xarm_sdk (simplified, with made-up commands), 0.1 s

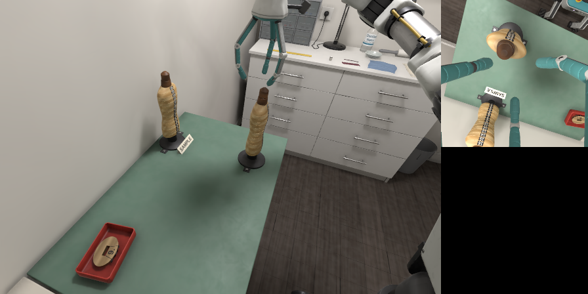R 435 -378 338, 0 0 -100, 20 98 0, 71, tips 0 -42 199, 36 21 200, -36 21 199. Base. Camera 376 253 604, 18 -74 -65, -96 -28 5
arm.set_servo_cartesian([434.9, -378.2, 338.2, 179.9, -0.1, 168.2])
arm.set_gripper_position(345)
arm.move_thumb(0.0, -41.9, 199.2)
arm.move_index(36.3, 20.7, 199.6)
arm.move_middle(-36.0, 21.3, 199.1)
base.move(0.0, 0.0, 0.0)

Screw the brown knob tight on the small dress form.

arm.set_servo_cartesian([465.0, -339.5, 352.8, 179.9, -0.1, 168.2])
arm.set_gripper_position(347)
arm.move_thumb(0.0, -42.1, 199.2)
arm.move_index(36.6, 21.0, 199.6)
arm.move_middle(-36.3, 21.6, 199.2)
base.move(0.1, 0.0, 0.0)
